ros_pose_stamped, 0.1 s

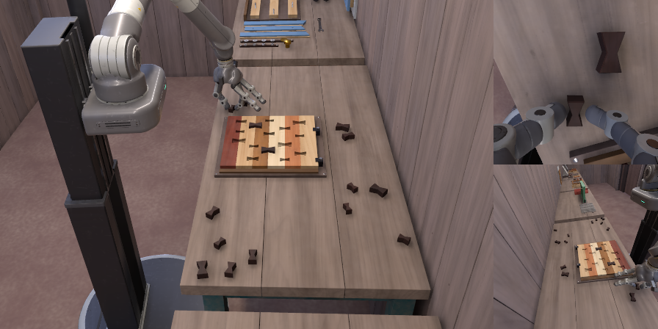R 351 496 28, 7 -3 -100, 92 -39 8, 21, tips 0 -23 176, 30 125 157, 0 21 178, -30 125 157. Base. Camera 419 -1309 1077, -1 80 -60, 100 -2 -4
pose: {position: {x: 0.3510, y: 0.4957, z: 0.0282}, orientation: {x: 0.832, y: 0.553, z: 0.022, w: 0.031}}
gripper: {position: 0.0209}
thumb: {thumb_x: 0.0000, thumb_y: -0.0230, thumb_z: 0.1756}
index: {index_x: 0.0303, index_y: 0.1247, index_z: 0.1567}
middle: {middle_x: 0.0000, middle_y: 0.0212, middle_z: 0.1777}
ring: {ring_x: -0.0303, ring_y: 0.1251, ring_z: 0.1565}
base: {forward: 0.0000, left: 0.0000, turn_left: 0.000}

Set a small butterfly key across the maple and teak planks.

pose: {position: {x: 0.3510, y: 0.4954, z: 0.0284}, orientation: {x: 0.832, y: 0.553, z: 0.022, w: 0.031}}
gripper: {position: 0.0201}
thumb: {thumb_x: 0.0000, thumb_y: -0.0207, thumb_z: 0.1757}
index: {index_x: 0.0303, index_y: 0.1250, index_z: 0.1564}
middle: {middle_x: 0.0000, middle_y: 0.0194, middle_z: 0.1777}
ring: {ring_x: -0.0303, ring_y: 0.1247, ring_z: 0.1561}
base: {forward: -0.0001, left: 0.0000, turn_left: 0.000}
